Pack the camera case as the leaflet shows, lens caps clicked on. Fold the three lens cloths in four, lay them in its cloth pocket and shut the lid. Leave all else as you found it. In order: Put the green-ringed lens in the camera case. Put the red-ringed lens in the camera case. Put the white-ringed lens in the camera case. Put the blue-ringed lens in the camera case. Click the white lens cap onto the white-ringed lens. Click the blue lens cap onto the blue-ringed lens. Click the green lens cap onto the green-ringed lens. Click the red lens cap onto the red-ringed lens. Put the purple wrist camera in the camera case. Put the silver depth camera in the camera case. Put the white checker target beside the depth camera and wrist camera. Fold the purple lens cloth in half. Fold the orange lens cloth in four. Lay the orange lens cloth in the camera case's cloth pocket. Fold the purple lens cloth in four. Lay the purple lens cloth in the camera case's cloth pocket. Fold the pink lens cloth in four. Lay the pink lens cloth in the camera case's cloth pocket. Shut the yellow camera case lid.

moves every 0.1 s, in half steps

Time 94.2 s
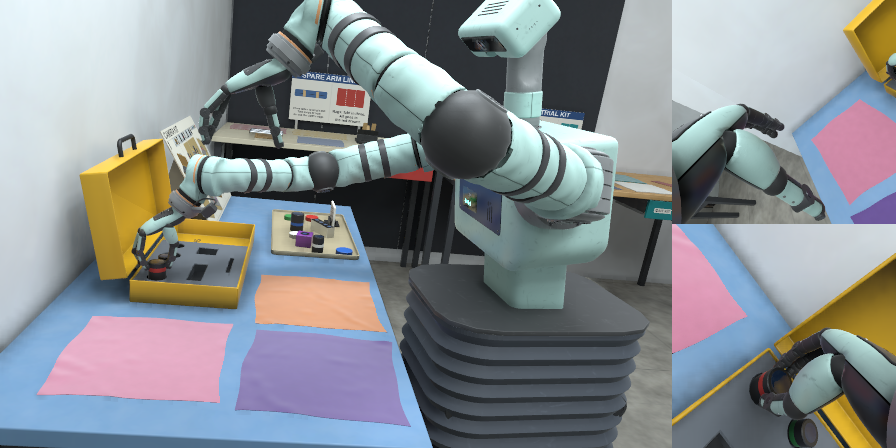C516 R426603507502600498404502473026t513518604i518557605m503557605e504559564 L475528444500600500599500517081t513510603i518411604m503410605e541513394

R506496499505502507500
R506498501503500505500
R504502501
R504506501
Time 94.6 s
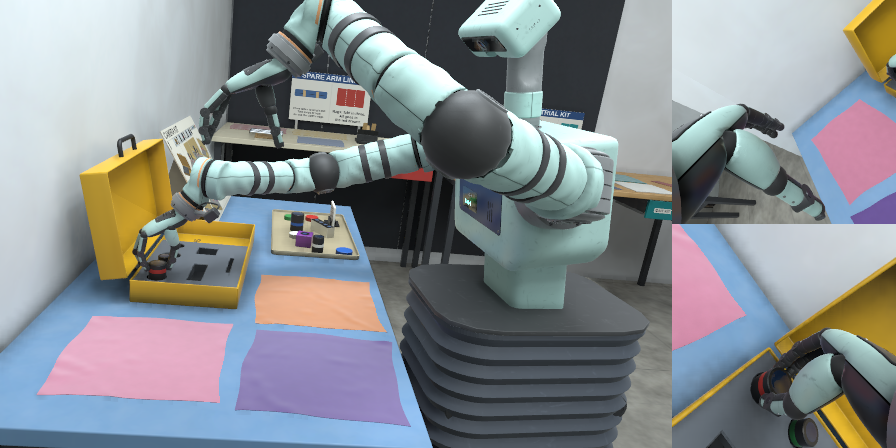C516 R427604507499600500404499473026t513518604i518557605m503557605e504560564 L475528444500600500599500517081t513510603i518411604m503410605e541513394

R504506501
R504506501
R504506501
R504506501
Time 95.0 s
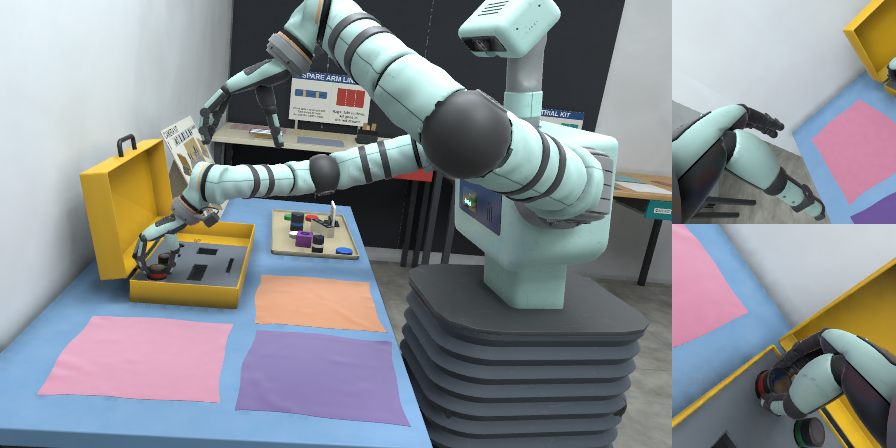C516 R427606507500600500404500473026t513518604i518557605m503557605e504561564 L475528444500600500599500517081t513510603i518411604m503410605e541513394

R504506501
R504506501
R504506501
R504508501
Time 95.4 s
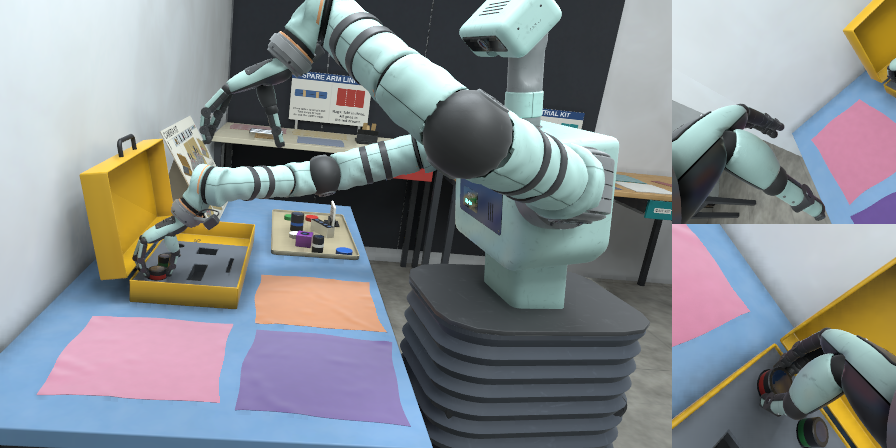C516 R427607507499600500404499473026t513518604i518557605m503557605e504561564 L475528444500600500599500517081t513510603i518411604m503410605e541513394

R502496500
hold
hold
hold
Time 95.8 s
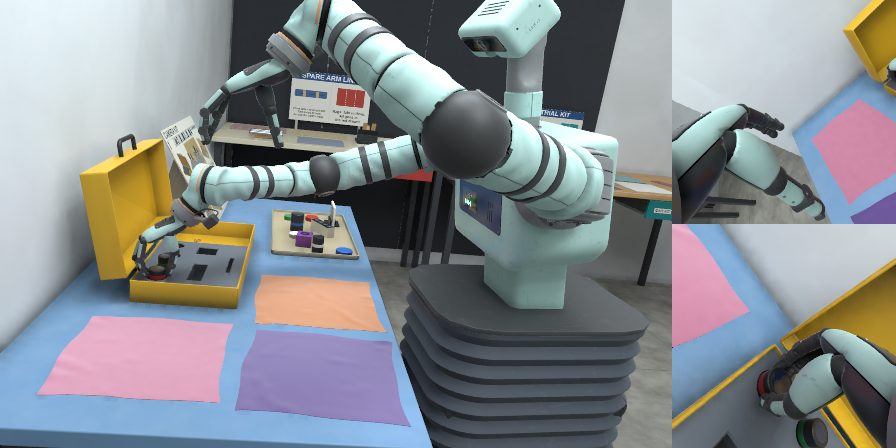C516 R427607506500600500404500473026t513518604i518557605m503557605e504561564 L474528444500600500599500517081t513510603i518411604m503410605e541513394

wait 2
R504498503t501511498i500493498m500496499
Rt499500500i500499500m500499500
R504498501t500499500i500501500m500501500
R504498501t500499500i500501500m500502500
Rt500498500i500502500m500502500
Rt500497500i500502500m500503500
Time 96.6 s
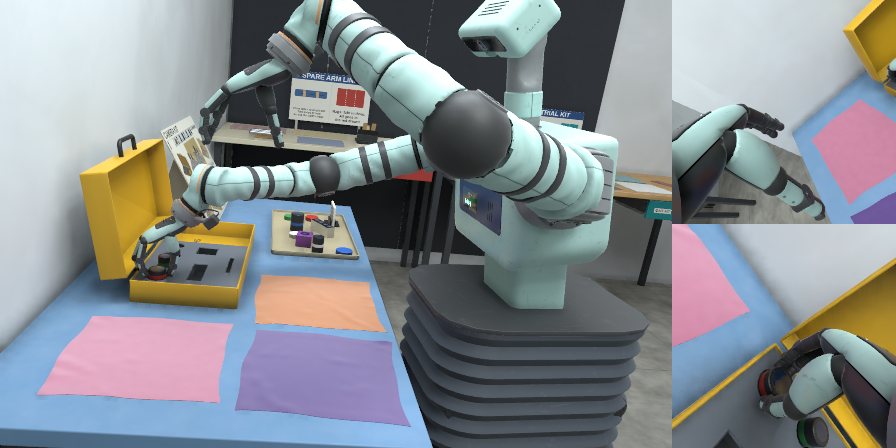C516 R427607507500600500404500473031t513515604i518559606m503559606e504562564 L475528444500600500599500517081t513510603i518411604m503410605e541513394

Rt500493500i500510500m500509500
Rt500496500i500508500
hold
hold
hold
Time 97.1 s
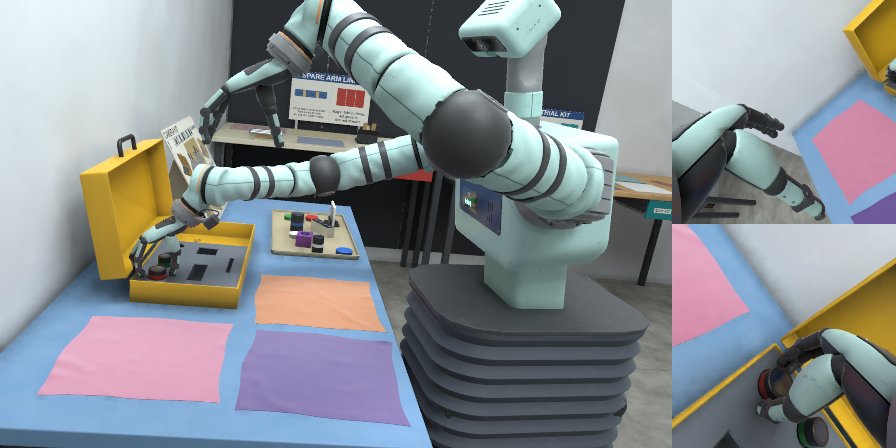C516 R427607507500600500404500473045t513511604i518568606m503568606e504562564 L475528444500600500599500517081t513510603i518411604m503410605e541513394

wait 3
R504496503
hold
R504496503
hold
hold
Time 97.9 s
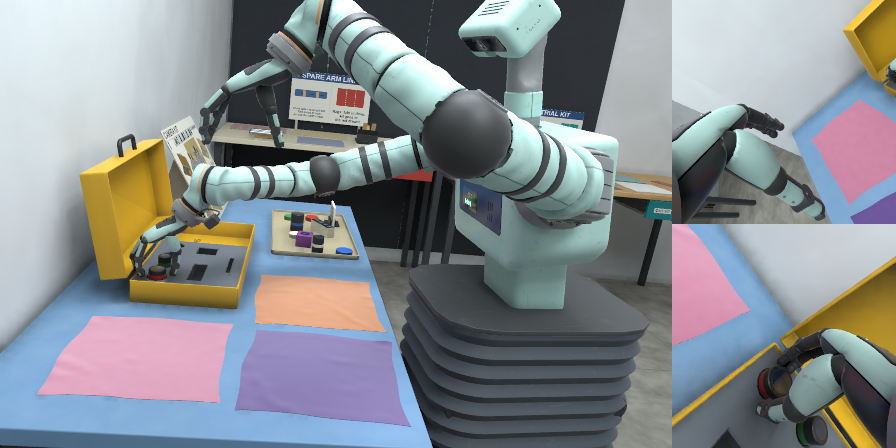C516 R427607507500600500404500473045t513511604i518568606m503568606e504562564 L475528444500600500599500517081t513510603i518411604m503410605e541513394

R504484501i500501500
R504468501
R502454502
R504444503
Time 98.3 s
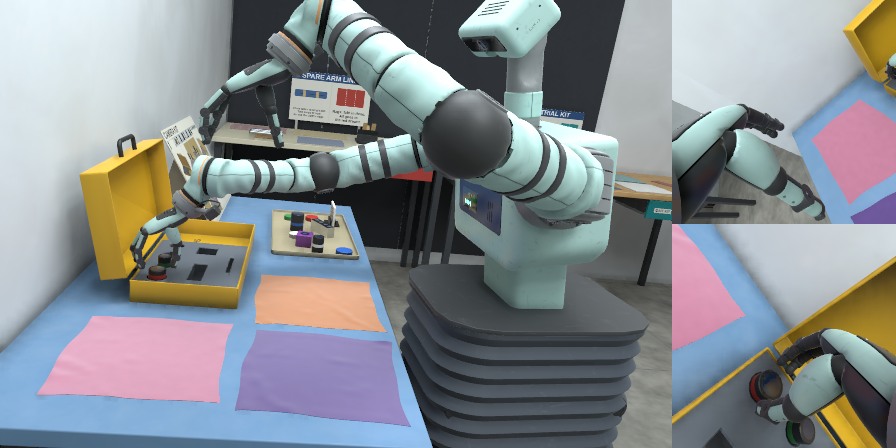C516 R427603507499600500404500473045t513510604i518568606m503568606e504560565 L475528444500600500599500517081t513510603i518411604m503410605e541513394

R511436508m501500500
R519436520
R530452534500498500500
R544472549
